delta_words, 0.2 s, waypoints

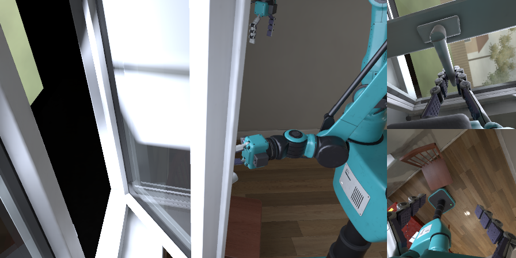R 295 452 1309, 0 100 0, 71 0 71, 116. L 42 542 614, -96 1 -28, -1 -100 1, 16. Camera 1889, 0 58 81, 100 0 0

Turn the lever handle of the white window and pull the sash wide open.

R right 1 tipaway 0 L right 39 up 3 away 50 tipnear 1 ccw 8 close 16
